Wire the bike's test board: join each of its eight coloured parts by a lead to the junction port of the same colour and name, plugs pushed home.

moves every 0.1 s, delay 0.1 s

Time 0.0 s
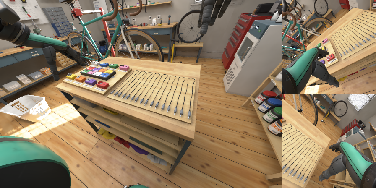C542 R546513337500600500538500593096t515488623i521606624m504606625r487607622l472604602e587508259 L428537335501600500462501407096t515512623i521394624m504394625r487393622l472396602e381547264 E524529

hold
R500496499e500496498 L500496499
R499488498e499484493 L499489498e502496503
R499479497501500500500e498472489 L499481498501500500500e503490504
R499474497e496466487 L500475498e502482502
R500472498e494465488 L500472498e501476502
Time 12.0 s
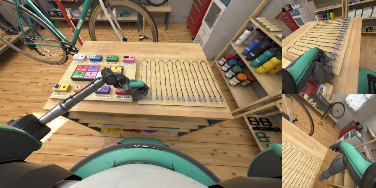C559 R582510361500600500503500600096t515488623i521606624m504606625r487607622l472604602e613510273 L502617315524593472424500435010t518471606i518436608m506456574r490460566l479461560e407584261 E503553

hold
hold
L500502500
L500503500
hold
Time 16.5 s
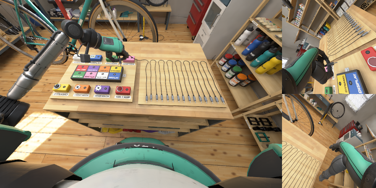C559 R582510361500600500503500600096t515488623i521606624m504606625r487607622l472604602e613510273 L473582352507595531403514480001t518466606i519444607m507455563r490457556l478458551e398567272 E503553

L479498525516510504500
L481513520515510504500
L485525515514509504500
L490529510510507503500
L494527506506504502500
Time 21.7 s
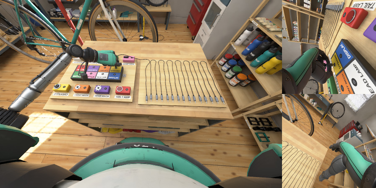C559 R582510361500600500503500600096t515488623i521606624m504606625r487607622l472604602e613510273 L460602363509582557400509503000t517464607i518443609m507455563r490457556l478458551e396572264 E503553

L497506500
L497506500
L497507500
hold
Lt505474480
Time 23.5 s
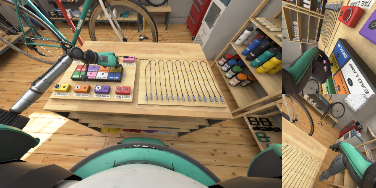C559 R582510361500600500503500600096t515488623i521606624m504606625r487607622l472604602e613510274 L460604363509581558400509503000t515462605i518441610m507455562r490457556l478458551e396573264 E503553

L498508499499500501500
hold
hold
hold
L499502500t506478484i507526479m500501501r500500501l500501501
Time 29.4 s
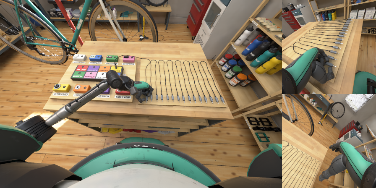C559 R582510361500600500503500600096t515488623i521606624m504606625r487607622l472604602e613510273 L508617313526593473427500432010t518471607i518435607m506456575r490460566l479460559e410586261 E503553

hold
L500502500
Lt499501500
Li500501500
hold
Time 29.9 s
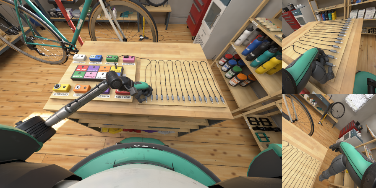C559 R582510361500600500503500600096t515488623i521606624m504606625r487607622l472604602e613510273 L508617313526593473427500432010t518470606i517435608m506456575r490460566l479460559e410587261 E503553

Lt499497500i500504500
Lt499496500i500505500
hold
Lt500497500i501505500
Li501505500
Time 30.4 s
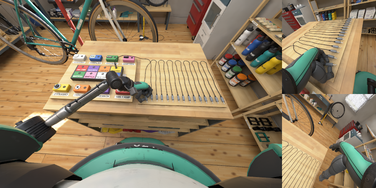C559 R582510361500600500503500600096t515488623i521606624m504606625r487607622l472604602e613510273 L508617313526593473427500432005t518468606i518439608m506456574r490460566l479460559e410587261 E503553

hold
Lt500501500i500500499
Lt500499499i500502499m500500498r500500498l500500499
Lt500496498i500504498m500500497r500500497l500500497
Lm500500497r500500497
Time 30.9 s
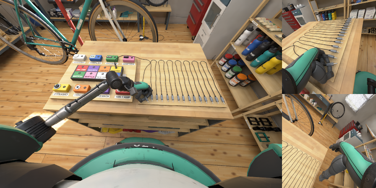C559 R582510361500600500503500600096t515488623i521606624m504606625r487607622l472604602e613510273 L508617313526593473427500432003t518467605i519442607m506456574r490460566l479460559e410587261 E503553

Lt500495499i501505499m500500497r500500497l501500498
Lm500500497r500500497l501499498
Lm500500497r500500497l501499498
Lt499495498m500500497r500500497l500500498
Lm500500497r500500497l500500498
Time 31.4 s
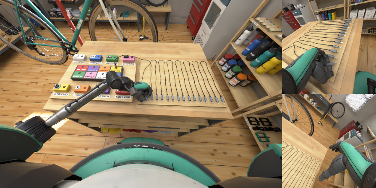C559 R582510361500600500503500600096t515488623i521606624m504606625r487607622l472604602e613510273 L508617313526593473427500432001t519466606i519444607m506456569r490460561l479460555e410587261 E503553

hold
Lm500500497r500499498l500499498
L500500500t500491496i501508496
L500498500t501487493i502512493m500499498
L500493500r499499499
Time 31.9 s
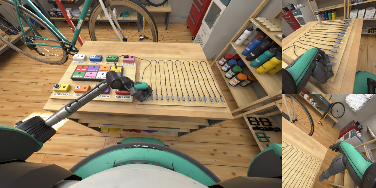C559 R582510361500600500503500600096t515488623i521606624m504606625r487607622l472604602e613510273 L508617313526593473427500432000t518465606i519444607m506456564r491459558l479459552e410587261 E503553

L500485500t501490495i502509496m500499499l500499499
L498478500501500500500t500494497i501505498m500499499r500499499
L494473501502501500500r500499499
L485473504503502502500
L471478508506503503500i501506497r500499499
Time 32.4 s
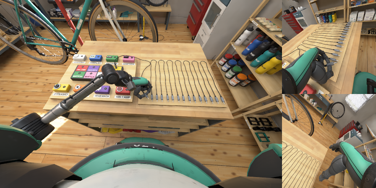C559 R582510361500600500503500600096t515488623i521606624m504606625r487607622l472604602e613510273 L506607313525593475427501432001t518465606i519444608m506455563r490458557l478458551e409585263 E503553

L460483510508503504500
L453486511510504505500t500492496r500499499
L451487513510504505500
L451488513510504505500
L451489513510505505500t500493496
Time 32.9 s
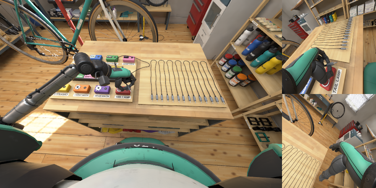C559 R582510361500600500503500600096t515488623i521606624m504606625r487607622l472604602e613510273 L482598320516598489422506438001t518465606i519444608m506454563r490457556l478458551e394573258 E503553

L450488512511505506500
L450488512511504506500
L450489511510504505500
L451489511509504505500
L454490510509504505500
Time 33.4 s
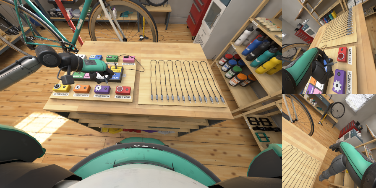C559 R582510361500600500503500600096t515488623i521606624m504606625r487607622l472604602e613510273 L455592326506599509416509446001t518465606i519444608m506454563r490457556l478458551e380552247 E503553

L457490510509504505500e492413490
L455489511510504505500e500422490
R501500500 L449488513511503505500
L448488513511504505500
L449489512511505506500
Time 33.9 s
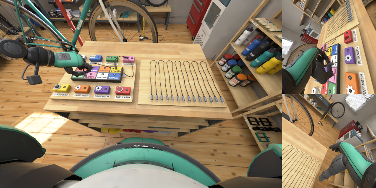C559 R582511361500600500503500600096t515488623i521606624m504606625r487607622l472604602e613510273 L429586333497596527412511454001t518465606i519444608m506454563r490457556l478458551e376517239 E503553

L450490511510505506500
L451493507510504505500
L456502497511504505500
L460512487511505506500
L465521479510505506500
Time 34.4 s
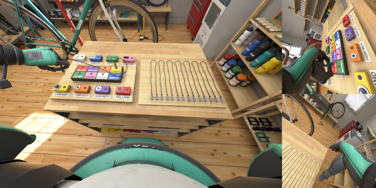C559 R582511361500600500503500600096t515488623i521606624m504606625r487607622l472604602e613510273 L403583336491588546407510464001t518465606i519444608m506454563r490457556l478458551e377514230 E503553

L472527477508504505500e500511477
L482527483506502503500e499517484
L492524491503501502500t501493496e498515493
L497516496i500505498e499508499
L500509499e499506501
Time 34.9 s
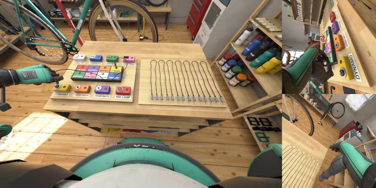C559 R582511361500600500503500600096t515488623i521606624m504606625r487607622l472604602e613510273 L392596328488581557405508469001t518465606i519444608m506454563r490457556l478458551e377520221 E503553

hold
L500499500
hold
hold
hold
L501504501504501501500
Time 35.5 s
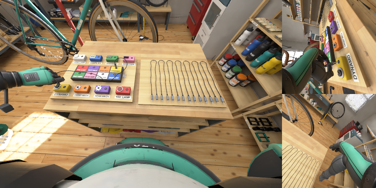C559 R582511361500600500503500600096t515488623i521606624m504606625r487607622l472604602e613510273 L392597328488582557405508469001t519465606i518444608m506454563r490457556l478458551e376521221 E503553

L502507503507501502500e499511497
L503508505506500502500t500494497e499512498
L502506506504500501500e499509502
L502507505e499508504
L502505505e499506504
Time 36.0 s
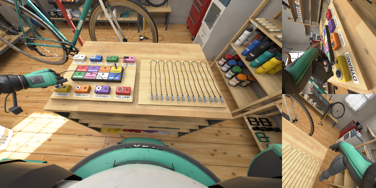C559 R583511361500600500503500600096t515488623i521606624m504606625r487607622l472604602e613510273 L393600330486576563405508470001t518465606i518444608m506454563r490457556l478458551e376525221 E503553

L501503501e500504501
L500500497i501505498e500502498
L501499494498500499500e501501494
Re500498499 L501498493497500499500i501506497
L501500493496500499500i501505497
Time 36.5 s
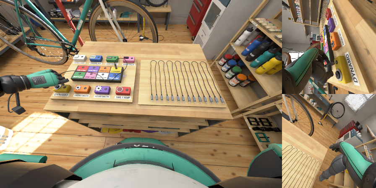C559 R582510361500600501503499600096t515488623i521606624m504606625r487607622l472604602e613510273 L393601330487577563405508470001t518465606i518443608m506454563r490457556l478458551e376527221 E503553

L501496495497500499500t501495498
L502499494497500499500
L502500494497500499500
L501501496
L500502498499500500500
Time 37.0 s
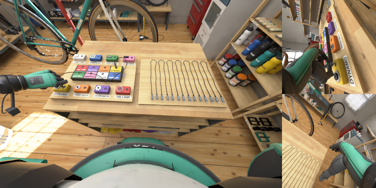C559 R582510361500600500503500600096t515488623i521606624m504606625r487607622l472604602e613509273 L394601326488581558405508469001t518465606i519444608m506454563r490457556l478458551e376525219 E503553

L500502499499500500500
hold
hold
hold
hold
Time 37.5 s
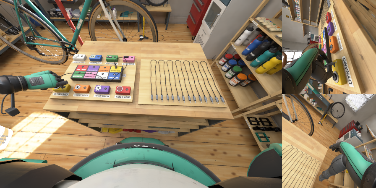C559 R582510361500600500503500600096t515488623i521606624m504606625r487607622l472604602e613509273 L394602326488582557405508469001t518465606i519444608m506454563r490457556l478458551e376525219 E503553

L500498500
L500495500t500493497i501506497
L500492500i501507497
L499491501
L496492505i501507496
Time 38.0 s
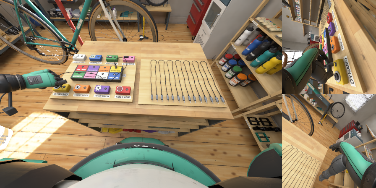C559 R582510361500600500503500600096t515488623i521606624m504606625r487607622l472604602e613509273 L394599326488582557405508469001t518465606i518444608m506455563r490457556l478458551e376524219 E503553

L494494508
L495496508
L496497505
hold
hold
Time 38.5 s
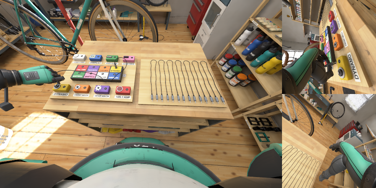C559 R582510361500600500503500600096t515488623i521606624m504606625r487607622l472604602e613509273 L392597329488582557405508469001t518465606i519444608m506455563r490457556l478458551e376525220 E503553

hold
L500500500
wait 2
L502503500506500501500
L503506500511500503500t501493497i501506497
L503507501510500503500
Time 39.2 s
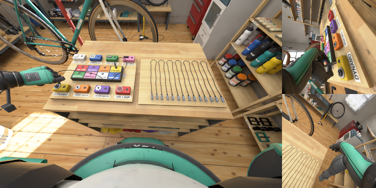C559 R582510361500600500503500600096t515488623i521606624m504606625r487607622l472604602e613509273 L392598329488578561405508470001t518465606i519444608m506455563r490457556l478458551e376525220 E503553

L503507503508501502500t501494497i501505497e500511496
L503506505e500512500
L502505505501500501500e499506504
L501505502e499504502
L501500499i501505498e500501499
